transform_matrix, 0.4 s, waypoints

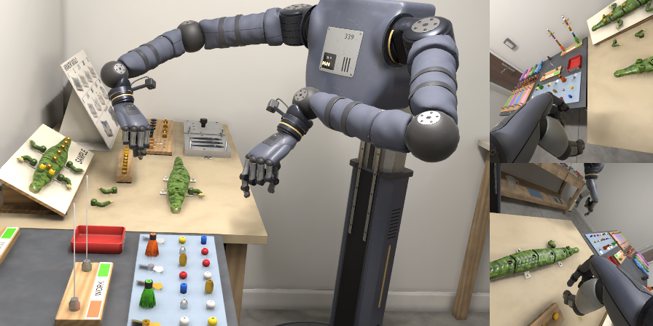R 530 -286 87, -2 0 -100, -7 100 0, 1, tips 16 35 122, 16 58 123, 7 44 72, -10 41 63, -21 39 57. L 420 99 103, 0 0 -100, -100 0 0, 34, tips 15 -13 124, 15 -80 125, 6 -43 74, -10 -41 66, -21 -39 60. Base. Camera 1177 1020 527, -58 -76 -29, -81 59 9
right matrix: -0.997 -0.070 -0.017 0.530 -0.070 0.998 0.001 -0.286 0.017 0.003 -1.000 0.087; gripper: 0.001; thumb: 0.016 0.035 0.122; index: 0.016 0.058 0.123; middle: 0.007 0.044 0.072; ring: -0.010 0.041 0.063; little: -0.021 0.039 0.057
left matrix: 0.002 -1.000 -0.002 0.420 -1.000 -0.002 0.001 0.099 -0.001 0.002 -1.000 0.103; gripper: 0.034; thumb: 0.015 -0.013 0.124; index: 0.015 -0.080 0.125; middle: 0.006 -0.043 0.074; ring: -0.010 -0.041 0.066; little: -0.021 -0.039 0.060
base: 0.000 0.000 0.000

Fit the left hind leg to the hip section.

right matrix: -0.894 0.447 -0.007 0.633 0.447 0.894 0.007 -0.226 0.009 0.003 -1.000 0.071; gripper: 0.014; thumb: 0.015 0.026 0.124; index: 0.015 0.068 0.125; middle: 0.006 0.044 0.074; ring: -0.010 0.041 0.066; little: -0.021 0.039 0.059
left matrix: 0.002 -1.000 -0.002 0.420 -1.000 -0.002 0.000 0.100 0.000 0.002 -1.000 0.103; thumb: 0.015 -0.012 0.124; middle: 0.006 -0.044 0.073; little: -0.022 -0.039 0.059
